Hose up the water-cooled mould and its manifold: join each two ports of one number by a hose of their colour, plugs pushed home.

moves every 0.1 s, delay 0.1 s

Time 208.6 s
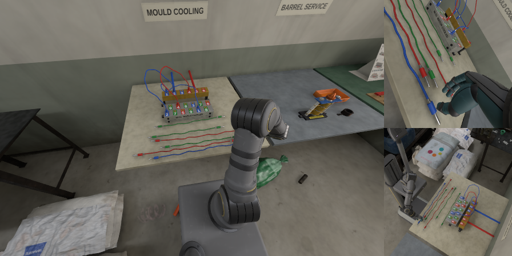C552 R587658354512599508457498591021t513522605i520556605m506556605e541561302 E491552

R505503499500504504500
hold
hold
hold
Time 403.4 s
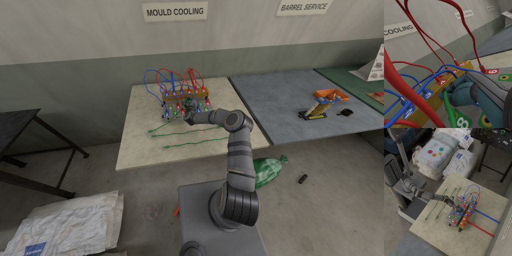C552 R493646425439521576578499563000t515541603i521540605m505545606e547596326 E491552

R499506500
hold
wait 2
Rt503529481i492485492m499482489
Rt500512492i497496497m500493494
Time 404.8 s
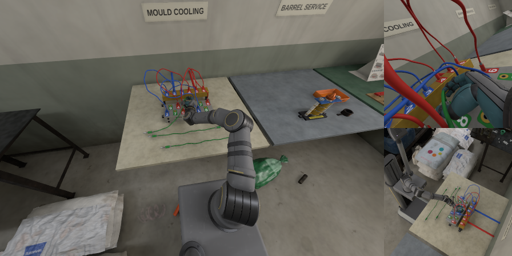C552 R492647424438524575577500564026t512517604i520556605m506556605e547596326 E491552

R506501495t500504500m499506501
R512498482t500503500
R515494464t500503500m498505502
R513491448t501502500m499500501
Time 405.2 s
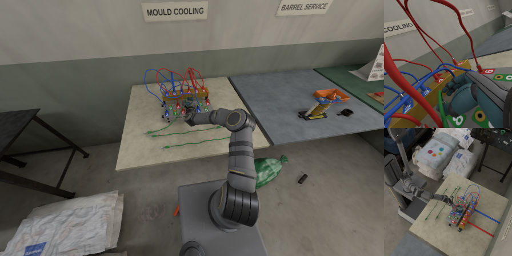C552 R494647420438524575577500563025t512521605i520556606m505561605e548594325 E491552

R509490439500500499500m500496500
R510490435500499497500m501495499e518467478
R512492442499498493500
R516493455498495487500
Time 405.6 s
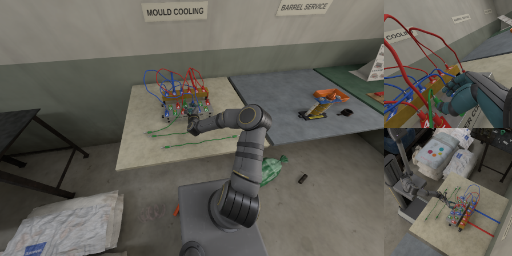C552 R498643400438525575577499564022t513523605i520556606m505557605e554583318 E491552

R518495470498494482500
R519497482498493479500
R518498490497493478500
R518499494497493477500
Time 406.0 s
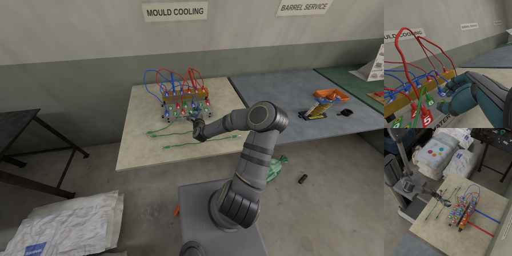C552 R504642389440539570571485569021t513523605i520556606m506557605e557573310 E491552

R517499496497492477500
R517499497497492477500
R518500497496493478500
R518500497496493478500
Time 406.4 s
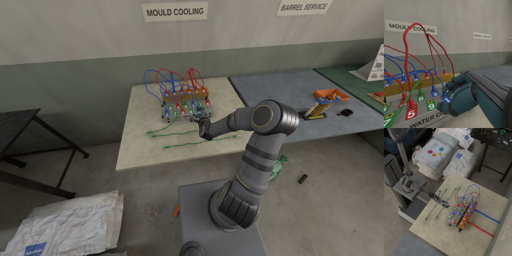C552 R510642387447557563558470576021t513523605i520556606m506557605e555565303 E491552

R518500496496493478500
R517500496496492478500
R518501496496492479500
R518502497495492479500
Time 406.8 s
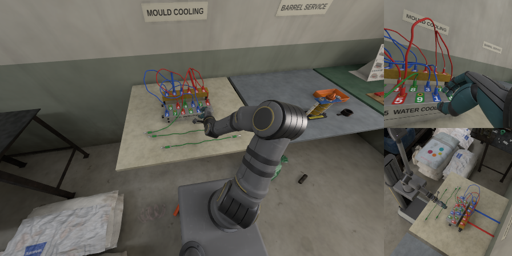C552 R517643385459572556542460582021t513523605i520556606m506557605e553560297 E491552

R519503497494492479500
R518504497494491479500
R519506497493491479500
R519508497493491480500
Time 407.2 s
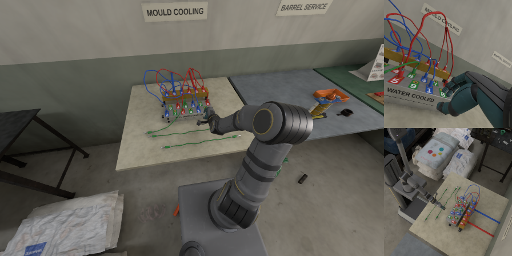C552 R524644383473584547523458588021t513523605i520556606m506557605e550557292 E491552

R519509497492490480500
R519511497491489481500
R520513498490489482500
R520514498489488483500
